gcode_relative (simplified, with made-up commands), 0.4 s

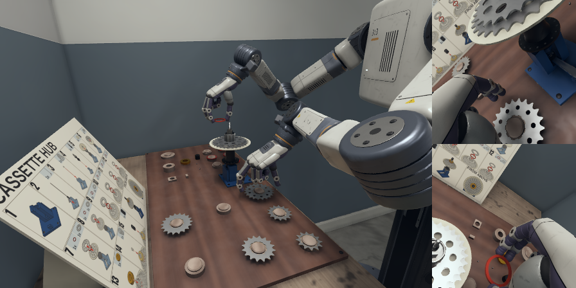R 582 -66 1027, 2 1 -100, 95 31 2, 38, tips 15 19 125, 24 71 126, 7 72 126, -10 41 62, -22 40 56. L 450 100 865, 1 0 -100, -97 -26 -1, 96, tips 15 9 124, 24 -103 125, 6 -103 126, -10 -40 66, -22 -39 59. Base. Camera 488 693 1210, 13 -93 -34, -99 -13 -5

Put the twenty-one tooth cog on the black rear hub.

T1 G91 G1 X-32.8 Y62.5 Z7.7 A-0.2 B-0.3 C11.2 S23.2
